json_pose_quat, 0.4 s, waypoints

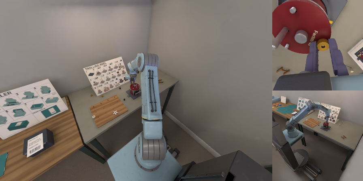R 590 -280 916, 0 0 -100, 80 60 0, 19. Base. Camera 5 135 1512, 57 -44 -70, -61 -79 0
{"arm": {"position": [0.590, -0.280, 0.916], "rotation": [0.000, 0.450, 0.893, 0.000], "gripper": 0.019}, "base": [0.000, 0.000, 0.000]}

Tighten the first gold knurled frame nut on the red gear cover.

{"arm": {"position": [0.589, -0.277, 0.916], "rotation": [0.000, 0.603, 0.798, 0.000], "gripper": 0.009}}
